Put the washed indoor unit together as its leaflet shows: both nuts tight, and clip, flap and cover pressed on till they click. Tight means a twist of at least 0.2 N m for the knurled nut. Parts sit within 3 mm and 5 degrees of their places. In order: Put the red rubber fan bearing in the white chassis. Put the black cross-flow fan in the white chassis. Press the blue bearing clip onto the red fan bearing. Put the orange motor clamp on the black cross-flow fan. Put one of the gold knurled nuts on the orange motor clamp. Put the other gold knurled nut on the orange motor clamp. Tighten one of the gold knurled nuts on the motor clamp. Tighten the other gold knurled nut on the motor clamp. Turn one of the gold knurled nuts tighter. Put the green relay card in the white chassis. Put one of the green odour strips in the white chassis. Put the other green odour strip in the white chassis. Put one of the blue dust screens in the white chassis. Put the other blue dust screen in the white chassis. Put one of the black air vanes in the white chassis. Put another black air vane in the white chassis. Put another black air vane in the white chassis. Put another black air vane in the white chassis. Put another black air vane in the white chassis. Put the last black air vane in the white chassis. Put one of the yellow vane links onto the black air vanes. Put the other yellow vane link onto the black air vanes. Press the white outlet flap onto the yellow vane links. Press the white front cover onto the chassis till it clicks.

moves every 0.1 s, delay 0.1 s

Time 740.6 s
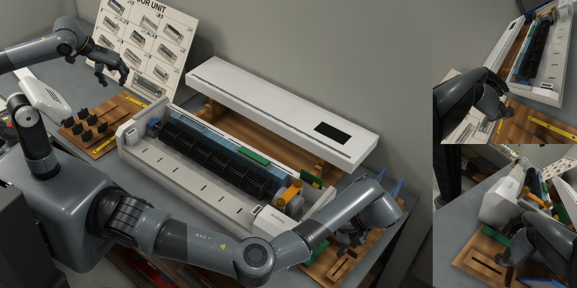C544 R578772428498599485429509569049t516514624i526579625m506580624r487541566e520723385 L415727557501600502402502482035t517479624i526427625m506427624r487459566e310701520

R500508498
R500515498
R500514499
R500509499
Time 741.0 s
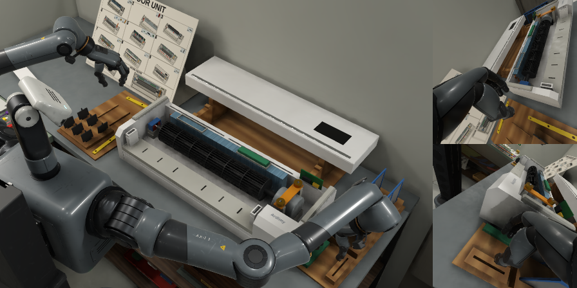C544 R578776428498599485429509570049t516514624i526579625m506580624r487541566e520724385 L415727557501600502402502482035t517479624i526427625m506427624r487459566e310701520

R499506500
R499504500
hold
hold
